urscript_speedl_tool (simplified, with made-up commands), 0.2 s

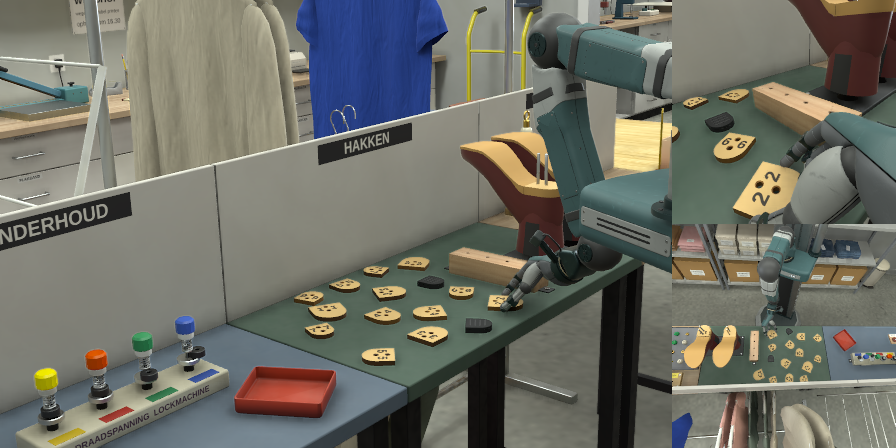R 298 626 1626, -69 71 14, 19 0 98, 38, tips 15 9 125, 15 80 126, 6 44 68. Base. Camera 1440, -1 28 96, 100 4 0

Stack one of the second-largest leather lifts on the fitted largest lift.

speedl(in_tool([0.002, 0.000, -0.002, 0.01, 0.01, 0.00]), a=5)
rq_move(194)
set_thumb([-0.001, -0.005, 0.000])
set_index([-0.001, 0.008, 0.001])
set_middle([0.000, 0.000, 0.000])
set_base([0.000, 0.000, 0.00])
